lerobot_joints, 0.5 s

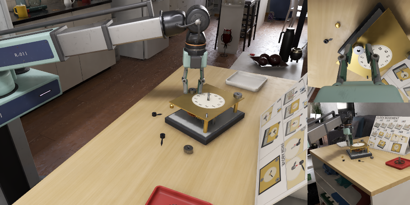R joints -23 101 142 142 0 -101 -93, 721 288 99, 0 0 -100, 89 45 0, 34. Torso joints 558. Base. Camera 996 -444 489, -44 75 -50, 87 50 -1
{"j1.pos": -23.2, "j2.pos": 100.8, "j3.pos": 141.7, "j4.pos": 141.7, "j5.pos": 0.1, "j6.pos": -100.7, "j7.pos": -93.5, "grip.pos": 35, "t1.pos": 557.6, "forward.pos": 0.0, "left.pos": 0.0, "turn_left.pos": 0.0}

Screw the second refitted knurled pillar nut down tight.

{"j1.pos": -23.2, "j2.pos": 100.8, "j3.pos": 141.6, "j4.pos": 141.6, "j5.pos": 0.1, "j6.pos": -100.8, "j7.pos": -108.6, "grip.pos": 0, "t1.pos": 557.6, "forward.pos": 0.0, "left.pos": -0.2, "turn_left.pos": 0.0}
